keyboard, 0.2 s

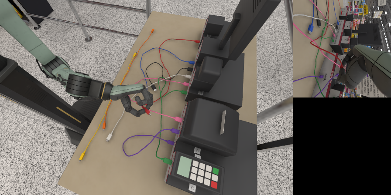R -19 509 204, 57 60 -56, 74 -7 67, 0, tips 22 42 129, 25 68 131, 8 54 75, -14 52 67. Base. Camera 679, -4 89 46, 100 5 0

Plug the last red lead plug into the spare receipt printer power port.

> d19 r6 w12 q8
